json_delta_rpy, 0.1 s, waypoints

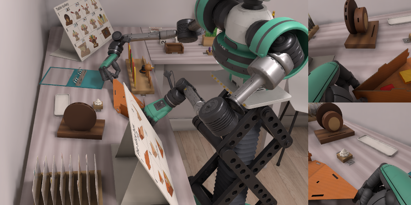R 365 -476 37, -15 54 -83, 96 28 0, 0, tips 21 44 80, 17 46 124, 6 44 75, -10 40 66, -23 39 60. L 327 -135 30, 5 -40 -92, -99 -15 1, 0, tips 15 -39 123, 15 -61 125, 7 -45 63, -10 -43 56, -22 -42 51. Base. Camera 902 1258 978, -34 -80 -50, -93 36 5

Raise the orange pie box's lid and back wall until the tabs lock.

{"right": {"position": {"x": -2.3, "y": 19.1, "z": 42.5}, "rotation": {"roll": 3.8, "pitch": 2.2, "yaw": -1.1}, "thumb": {"thumb_x": 0.0, "thumb_y": 0.3, "thumb_z": 0.0}, "index": {"index_x": -0.4, "index_y": 1.2, "index_z": 0.5}, "middle": {"middle_x": 0.0, "middle_y": -0.6, "middle_z": 0.2}, "ring": {"ring_x": 0.0, "ring_y": 0.0, "ring_z": -0.1}, "little": {"little_x": 0.0, "little_y": 0.1, "little_z": 0.0}}, "left": {"position": {"x": -0.2, "y": -0.3, "z": -1.4}, "rotation": {"roll": -0.1, "pitch": 0.1, "yaw": -0.2}, "thumb": {"thumb_x": 1.6, "thumb_y": -19.0, "thumb_z": -8.5}, "index": {"index_x": 3.0, "index_y": 19.3, "index_z": -7.2}, "middle": {"middle_x": 0.0, "middle_y": -0.1, "middle_z": 0.2}, "ring": {"ring_x": 0.0, "ring_y": -0.3, "ring_z": 0.3}, "little": {"little_x": 0.3, "little_y": -0.1, "little_z": 0.2}}, "base": {"forward": -0.6, "left": 0.2, "turn_left": 0.0}}
